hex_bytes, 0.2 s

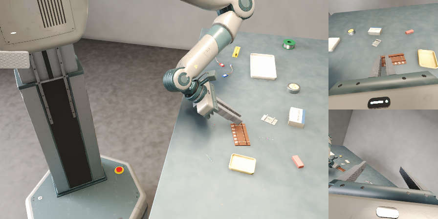R -205 243 351, 99 7 9, 11 -39 -91, 128. L 239 764 813, 79 62 1, 1 0 -100, 14. Camera 806, 0 67 75, 100 1 0

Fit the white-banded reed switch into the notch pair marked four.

8008007FE7FF8008000007EB7F68417F08147EDE41
